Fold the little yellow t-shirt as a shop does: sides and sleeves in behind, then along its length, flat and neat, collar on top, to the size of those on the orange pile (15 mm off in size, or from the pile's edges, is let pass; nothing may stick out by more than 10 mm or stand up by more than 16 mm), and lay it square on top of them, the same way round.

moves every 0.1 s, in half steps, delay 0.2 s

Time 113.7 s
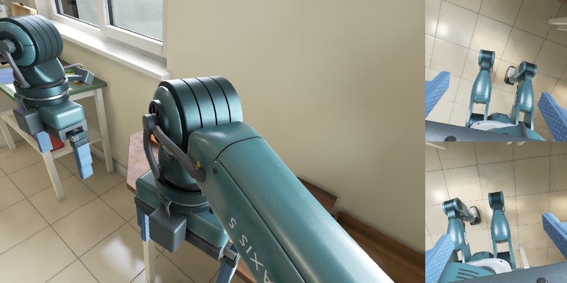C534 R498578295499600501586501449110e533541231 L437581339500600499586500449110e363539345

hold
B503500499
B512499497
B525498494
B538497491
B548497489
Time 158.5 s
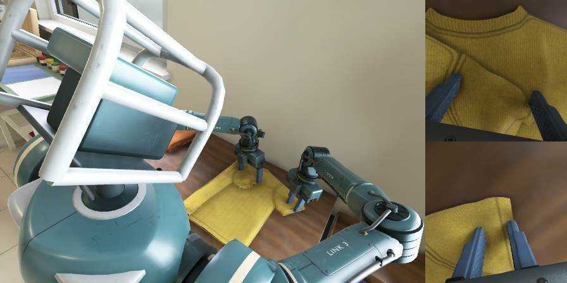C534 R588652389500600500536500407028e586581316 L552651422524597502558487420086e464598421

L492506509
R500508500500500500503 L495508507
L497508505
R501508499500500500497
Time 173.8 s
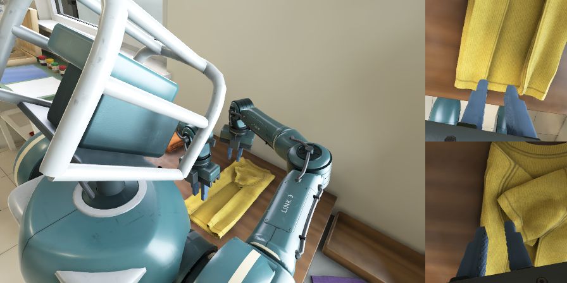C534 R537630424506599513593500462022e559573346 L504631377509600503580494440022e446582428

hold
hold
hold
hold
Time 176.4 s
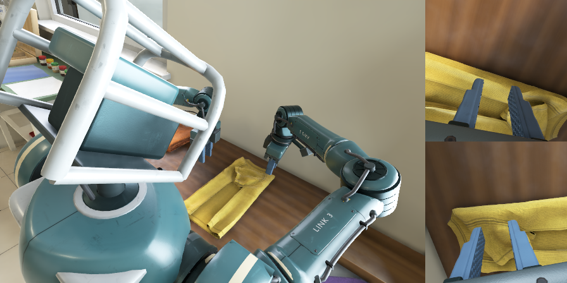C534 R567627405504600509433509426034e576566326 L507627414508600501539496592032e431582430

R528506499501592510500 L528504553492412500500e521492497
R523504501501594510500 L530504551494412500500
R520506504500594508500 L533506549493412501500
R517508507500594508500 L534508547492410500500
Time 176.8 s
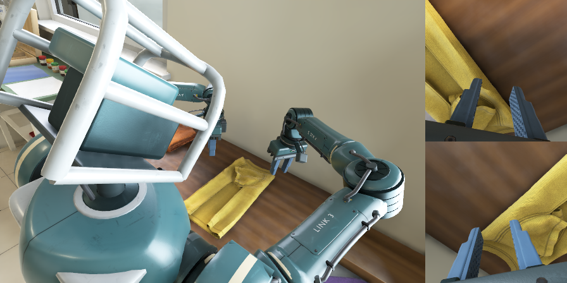C534 R573628404501600508401503484034e576566326 L513628425507600500476502597036e435581430

R515510511500594508500 L534510542493412501500
R512512513498594510500 L535512539493412501500
R509514516497592508500e482500519 L538512536493414501500
R505514517497590508500 L538514533494414500500
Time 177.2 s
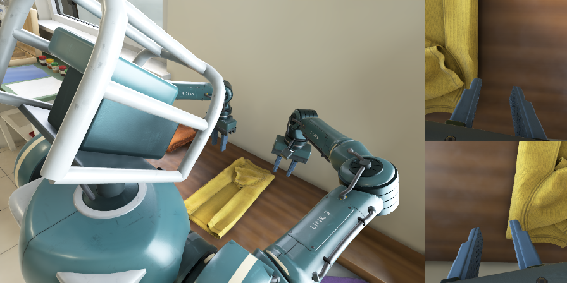C534 R576629406500600507413496550034e575567328 L521630434506600499423506563036e443581428

R503512519498588507500 L538514528496416501500
R500516518498586507500 L537516523494418503500
R500518521497582505500 L537518521493422501500
R497518521495582507500 L534520518493422501500
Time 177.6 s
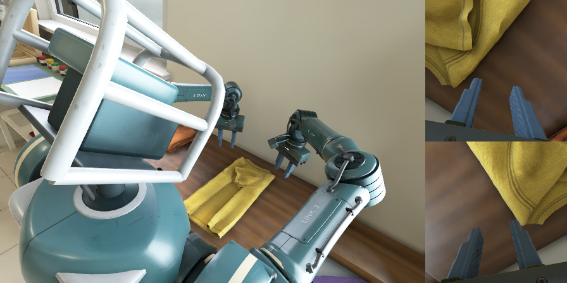C534 R577632410498600506460494592034e571567333 L529633440506600498400506507036e452582426

R495518521497578505500 L533520513496426501500
R493518522497576505500e486522523 L533520510497428503500
R492518524497572505500 L531520507496434501500
R490520522497566505500 L531520505494438503500
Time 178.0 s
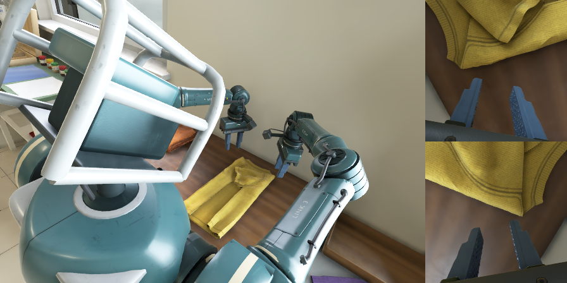C534 R576636415497600505517495599034e567571338 L536637443506600498411504454036e461585422

R492520521496558504500 L528520502496444501500
R490520519497548503500 L526520499497454503500
R490518519499530501500 L521520497499472501500
R489516518 L520520495
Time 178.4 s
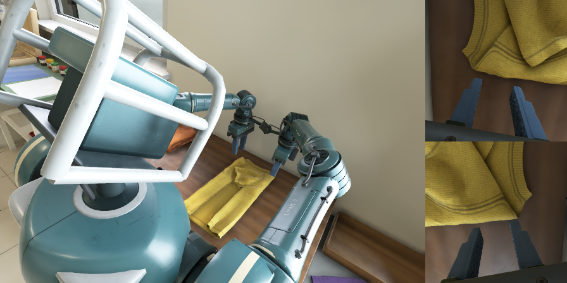C534 R574640419496600504556499583034e563576344 L542641444506600497437501423036e469587418

R491516516500500503500 L520518495
R491516514 L517516495
R495510510 L510510496
hold
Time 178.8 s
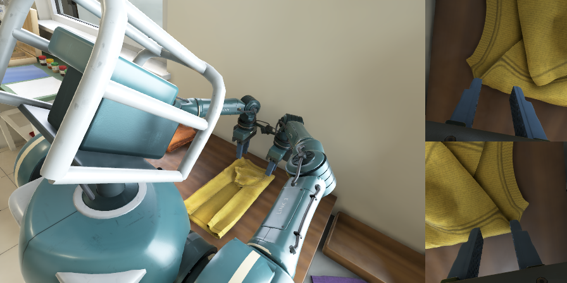C534 R572644423494600504560500580034e560580347 L546645443505600497440501420036e474589414

hold
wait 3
L500498500
hold
L501498501
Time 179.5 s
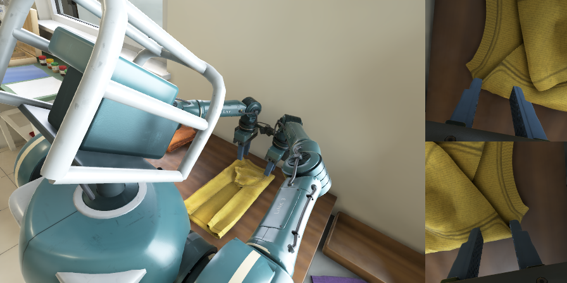C534 R572644423494600505560500580034e559581348 L546645443506600497440501420036e475590414

hold
L500500500
hold
R500504500 L500504500
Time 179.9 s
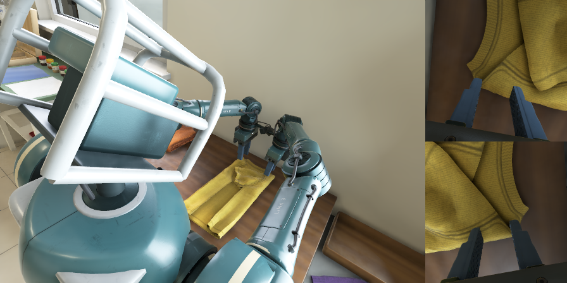C534 R572644423494600505560500580034e559581348 L546645443506600497440501420036e475590414

R500510500 L499510499499500501500
R503518500 L499518496
R501522501 L499522496
R501522501 L499522499499500499500
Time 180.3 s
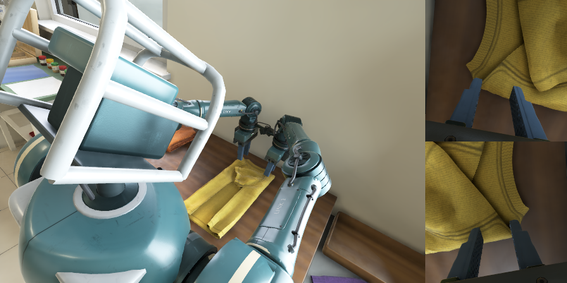C534 R572645423494600505560500580034e559582348 L546646442505600496440500420036e475591414

R500518500499502499500 L499520499
R500512500 L500516497
R500506500500500500500
hold
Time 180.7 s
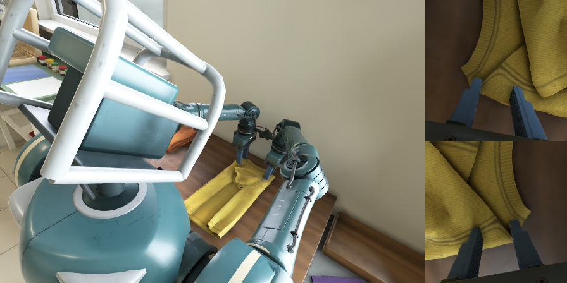C534 R572649423495600504560500580034e559584349 L546651442506600495440500420036e474593414

hold
hold
R500502500 L500500500
R500506500 L500504500
R500508500 L500508500
